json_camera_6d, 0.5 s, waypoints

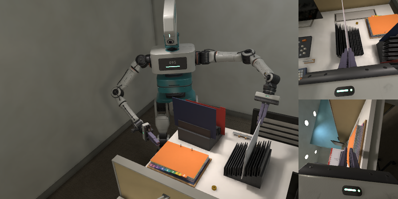R 54 289 1653, 51 41 -76, 4 87 49, 9. L 641 130 1436, -28 96 -1, -83 -24 50, 3. Base. Camera 1891, -11 -86 -50
{"right": {"position": [0.054, 0.289, 1.653], "rotation": [-0.861, 0.280, -0.425, 0.040, 0.869, 0.493], "gripper": 0.009}, "left": {"position": [0.641, 0.130, 1.436], "rotation": [-0.478, -0.155, -0.864, -0.831, -0.239, 0.503], "gripper": 0.003}, "base": [0.000, 0.000, 0.000]}

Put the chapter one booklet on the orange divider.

{"right": {"position": [-0.021, 0.251, 1.640], "rotation": [-0.821, 0.016, -0.571, -0.058, 0.992, 0.111], "gripper": 0.021}, "left": {"position": [0.624, 0.004, 1.365], "rotation": [-0.456, -0.245, -0.856, -0.826, -0.241, 0.509], "gripper": 0.000}, "base": [0.000, 0.000, 0.000]}
